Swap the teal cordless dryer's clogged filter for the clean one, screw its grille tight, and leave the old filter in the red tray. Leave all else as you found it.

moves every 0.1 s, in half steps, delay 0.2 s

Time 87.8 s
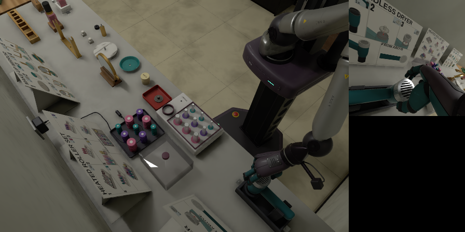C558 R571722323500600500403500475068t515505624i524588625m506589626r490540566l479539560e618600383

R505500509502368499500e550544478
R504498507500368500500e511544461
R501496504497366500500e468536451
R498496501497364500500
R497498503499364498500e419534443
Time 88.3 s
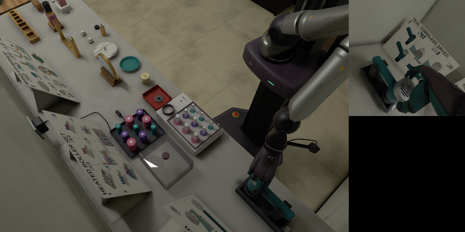C558 R572722323500600502464501407068t515505624i524588625m506589626r490540566l479539560e626604383

R495498504499364498500
R497498505500364497500
R497498505500364497500e431552448
R498498504502364499500
R498498504502364499500
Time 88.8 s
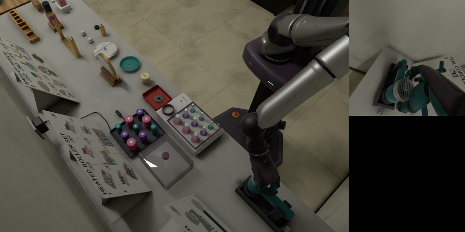C558 R572722323499600500556501417068t515505624i524588625m506589626r490540566l479539560e612610372

R498498504502364499500
R498500504502364499500
R498500504502370499500t500505500i500495500m500495500
R497498503502384499500
R498498501502410499500t500505500i500495500m500495500
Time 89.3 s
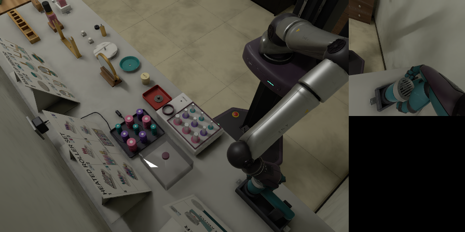C558 R572722323499600500600501499068t515505624i524588625m506589626r490540566l479539560e602621364

R501498502500446500500t500502500i499499500m500499500
R501500502500476500500t501515499i499492500m500493499r500501499l500501499
Rt502529495i499485499m500486497r500500497l500500497
R500498503t502531493i499483498m500484496l501500497
Rt504545485i498475495m499477493r500500497l501500497
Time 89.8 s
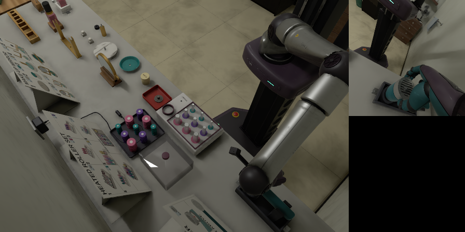C558 R571722323500600500583500555056t515512624i524583625m506583625r490540566l479539560e603627361

R500498503500510500500t504544485r500500497l501501497
R500498503500534500500i497474494m500476493
R500498503500566500500t503539488i498477496m500479495r500500497l500500498e495484507
R501498504500598500500t502532492i498481497m500483496r500500497l500500498
R500498503500618500500t502524495i498485498m500487497l500500498
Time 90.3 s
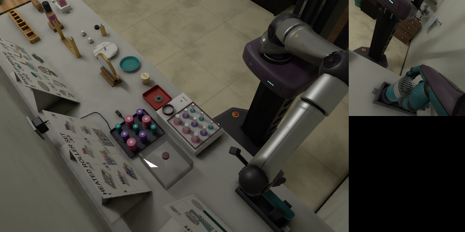C558 R571722323500600500586500551050t515515624i524581625m505581625r490540561l479540555e602627361

R501498502498630501500t502517497i498489499m501490498r500501497l500501498
R501498502498632501500t501512498i498492499m501493499
R501498502498634501500t501510499i499493499m500494499l500501499
R500498503499634498500t501512499r499501499l500501499e547448539
R500498503499634498500t501520497i499490499m500491498r499502500
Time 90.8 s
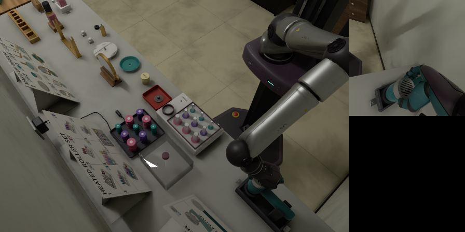C558 R571722323499600500597501474052t515513624i524581625m506580625r490541557l479540552e603619365

R501498504500632500500t503531493i498485498m500487497
R501498504498632501500t503538490i498481497m500483496e579460551
R501498504498632501500r500501499
R501498504498634501500t503535492i498482497m500484496e587476554
R500498503501632502500t504531493i497484497m500485496
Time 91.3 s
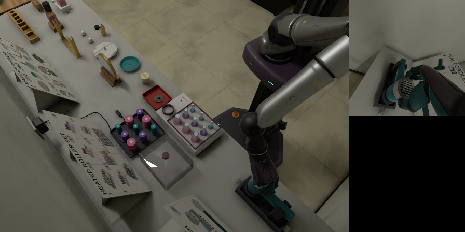C558 R571722323500600501534501406051t515513624i524580625m506580625r490543557l478541551e615609374

R500498503501630502500t504527495i497486498m500487497
R500498503500628503500t503520497i498490499m500491498
R500498500500630503500t502516498i498491499m500493499
R500498500500632503500t501515498i499492499m500494499
R500498500501632502500t501516498
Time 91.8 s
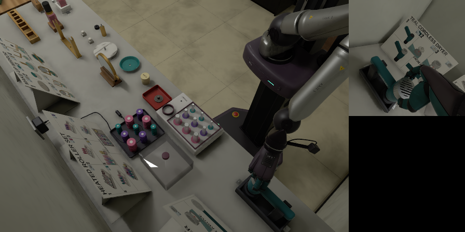C558 R571722323501600501444501417051t516513624i524580625m506579625r490543556l478541551e625602384

R503498503501632502500t502524496i498488499m500490498
R504498502502632499500t502531493i498485498m500487497
R504498502502634499500t502533493i498484498m500486497
R503498500502634499500e476562439
R502498499502628499500t503530494
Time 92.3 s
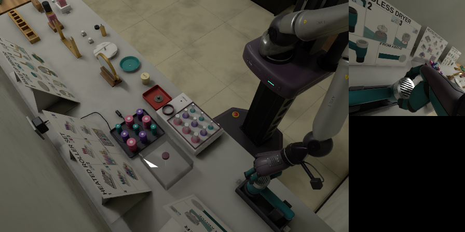C558 R571722324500600500400500497052t515513624i524580626m506579625r490543556l478541551e619602381

R502498499502616499500t503527495i498485498m500487497
R500498497500596500500t502518498i498491499m500492499
R499498498500564500500t500504500i500498500m500498500
R499498498500536500500t500499500i500502500m500502500
Rt500497500i500504500m500504500
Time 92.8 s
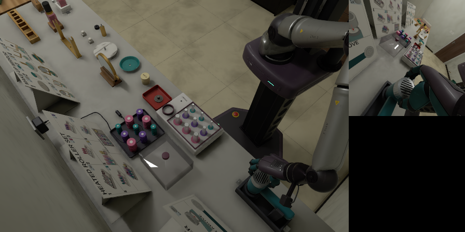C558 R571722324500600500434500575051t515513625i524580626m506580625r490543556l478541551e613614370

R500500500499506498500t500493500i500506500m500506500r500499501l500500501
Rt500491500i499509500m500508500r500498503l500500503
Rt500494500i500505500m500505500r500498506l500499503
Rt500499500i499501500r500500505l501498506
R500498503500498500500r500499503l500499503
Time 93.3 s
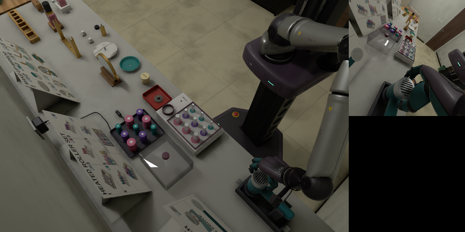C558 R571722323500600500448500585065t515506625i524587626m506586626r490542557l478541552e611617368

R500498503500480500500r500500502l500500503
R500498503500454500500r500500502l500500502
R500498503500418500500r500500502
R500496503498388501500r500500502
R500498503498368501500r500500502l501500501
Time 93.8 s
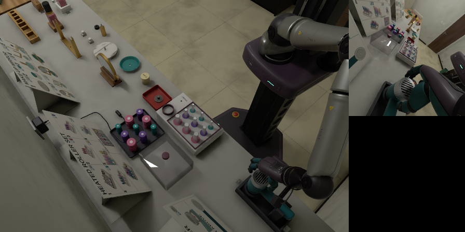C558 R571722323501600500440500580068t515505625i523588626m506589626r490541563l478540557e612615369

R501496504498358501500r500500502
R501498504500354500500r500499501
R501498502500354500500l500499501
R503498503498358501500
R503500503498362501500
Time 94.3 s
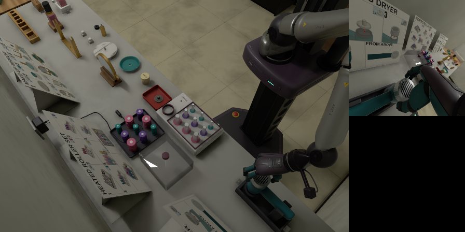C558 R571722323501600500400501504068t515505625i523588626m506589626r490541566l479540559e618603380

R505500506500364500500
R507500508502364499500e554540483
R504498507502362499500e521544463
R501496504499360498500e474538449
R497496503497358500500
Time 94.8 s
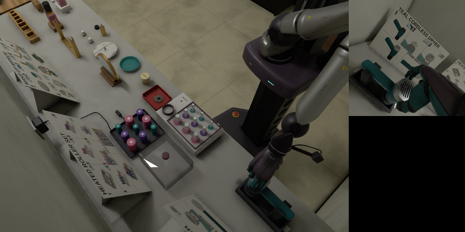C558 R571723323500600501442501418068t515505625i523588626m506589626r490540566l479539560e625602384

R497496503497356500500e416534440
R495498504499356498500
R497498505500356497500
R497498505500356497500e427556447
R497498505500354497500
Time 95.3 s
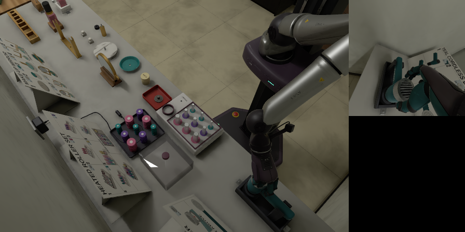C558 R571722323498600500538501408068t515505625i523588626m506589626r490540566l479539560e615609374

R497500505502354499500
R497500505502354499500
R495500504502364499500t500503500i500497500m500495500
R497498503502382499500
R498498501502412499500i500497500m500495500
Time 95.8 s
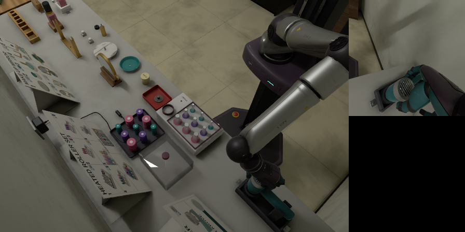C558 R571722323499600500599501486068t515505625i523588626m506589626r490540566l479539560e603620364

R500498503502448499500t500503500i500497500m500496500
Rt500503500i500497500
R500498503500494500500i500497500
Rt500510500i500490500
Rt501508499i500497499m500494498r500500499l500501499
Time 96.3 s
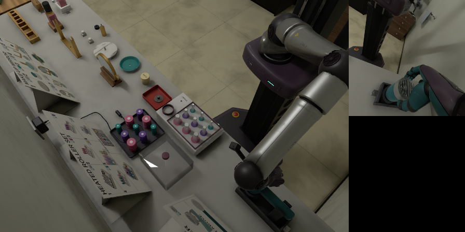C558 R571722324500600500590500544059t515509625i523584626m506582626r490540566l479539560e602627361

Rt502524496i499490499m500486497r500500497l501500498
Rt504540488i498481496m500478493l501500497
R500498503500512500500t504545486i498477496m500477493r500500497l501501497
R501498504500538500500t504547483i498473494m499473491r500500497l501500497
R501498504500570500500r500500497l501500498
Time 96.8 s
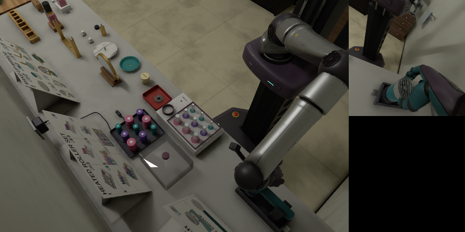C558 R571722323500600500590500544052t515514624i523581625m506580625r490540564l479539558e602627361

R501498504500600500500r500500497l500500498e506466516
R501498502498620501500t505546484m500474492r500500497l500500498
R501500502500630500500t504543486i498476495m501475493l500500498
R501500502498632501500t504539488i498478496m501477494r500501498l500501498
R500500503499632498500t502536490i498481497m500480495r500501498l500501498
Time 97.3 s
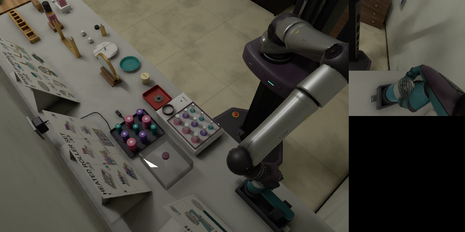C558 R571722324499600500600501496050t515514625i524580625m505580625r490540560l479540554e602622363

R500500503498632501500t502532492i498483497m499482495e555452542
R500500503500632500500t502530493i498486498m499484496r500501499l500501499
R500500503500632500500t502529494m500485496
R501500504498632501500t502531493i499485498m500484496r499502499l500501499e583468553
R501500504498632501500t503537491i499482497m500481495
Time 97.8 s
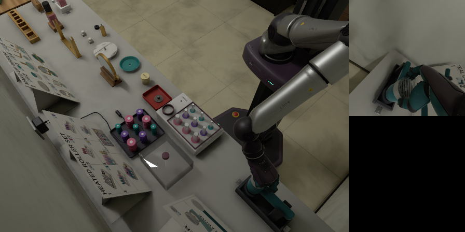C558 R571722323500600501555501416051t515513624i524579625m506579625r490541557l478541552e611611371

R501500504500632503500t503541488i498480496m500479494e583478553
R500500503501632502500t504543486i498479495m499478493
R500500503501632502500r500501500
R500500500498632501500t504543487
R500498500500634503500
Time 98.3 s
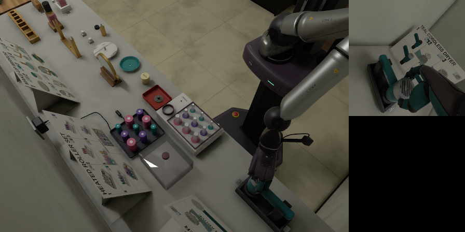C558 R571723324501600501464501407051t515513624i524579625m507579625r490542556l478542551e626604382

R500500500500634503500t504541488i497480496m500479494
R501500502501632502500t504539489i497482497m500481495
R501500502503632500500t504537490i498483497m500482495
R501500502502632499500t503535491i498484497
R500500500502628499500m500483495
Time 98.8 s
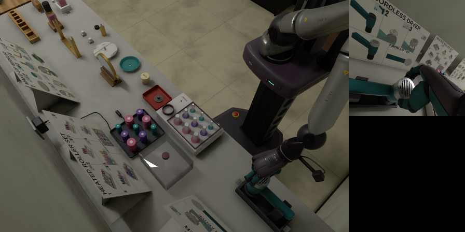C558 R571723324500600499403500476051t515513624i524579625m506578625r490543556l478542551e619601383

R500500500500616500500t502534492
R500500500500600500500
R500500500500582500500t503535491m500482495
R499500498500566500500
R499500498500554500500
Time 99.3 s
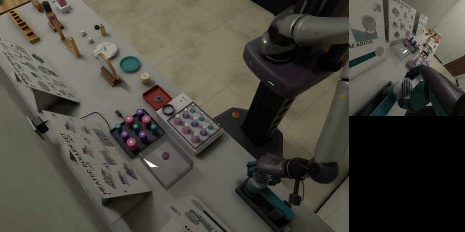C558 R571723324500600500419500559051t513513624i523579625m506579625r490543556l478542551e616611372

R499500498500538500500t509537491m499481495
R500500500500524500500
Rt512536491
R498500501
hold
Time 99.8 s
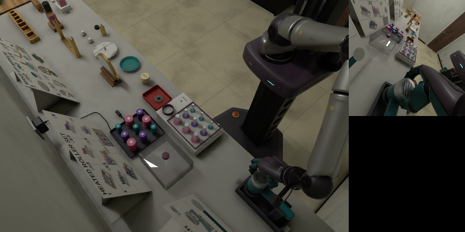C558 R571723324500600500446500584051t510513624i524578625m507580625r490543556l478542551e613617368

Rt513536491
Rt511530494i498487498m499484496
Rt504512499i499495500m499494499
Rt499499500i500501500m500501500
Rt500497500i500503500m500503500
Rt500495500i500505500m500504500
Rt504487500i500514500m500513500r500500503l500499501
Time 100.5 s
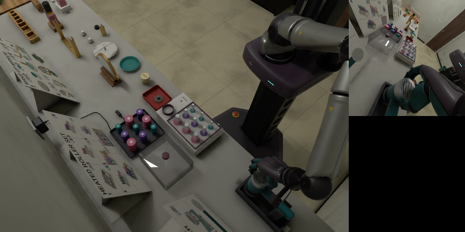C558 R571723324500600500447500585054t509511624i524580625m507581625r490543556l478542551e612617367

Rt504490500i500510500m500510500r500498506l501498505
Rt504495500i499505500m500505500r500499504l500499504
Rt503501500r500498506l500499503
R501484504l500499505
R501466504t501502500r500498503l501499504
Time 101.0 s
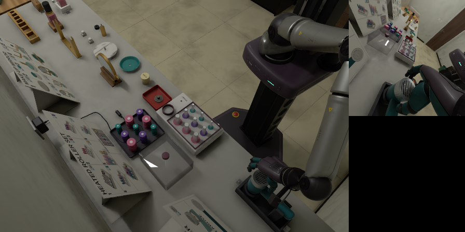C558 R571723324500600500447500585076t513501624i524591625m507592626r490542561l478540555e612617367

R501444507493494501500r500500502l501500504
R502430511487488503500t500496500i500505500m499505500e504438547
R504424517478480506500t500488500i500510501m499513500r500500501e514420568
R507424523471474509500
R506428529468472512500i500507499
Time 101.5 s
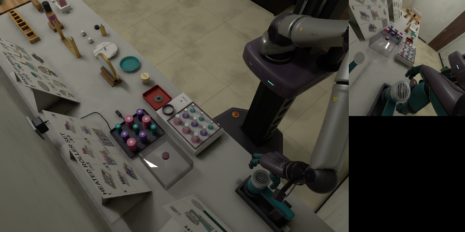C558 R571714324499600496444503583078t514500624i523593626m506593626r490540566l479539560e613611371

R508434533466472513500i500503499
R507444536472476511500
R507456536479482510500
R505470527487490506500
hold
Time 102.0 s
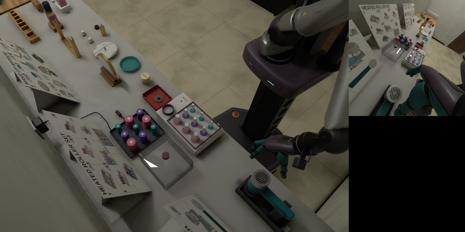C558 R572701329494596474429515569096t515490624i523601626m506604626r490540566l479539560e617594390

hold
hold
hold
hold
hold
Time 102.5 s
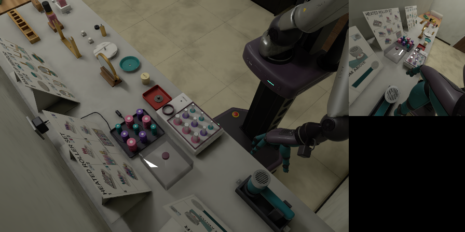C558 R573698331493595470427516566096t515490624i523602626m506604626r490540566l479539560e618590397

hold
hold
hold
hold
hold
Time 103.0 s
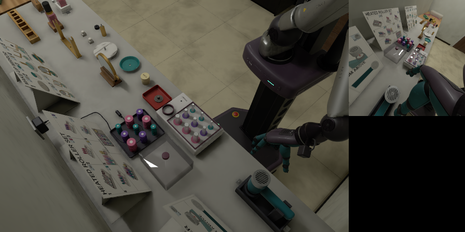C558 R573698331493595470427516566096t515490624i523602626m506604626r490540566l479539560e618590397

done
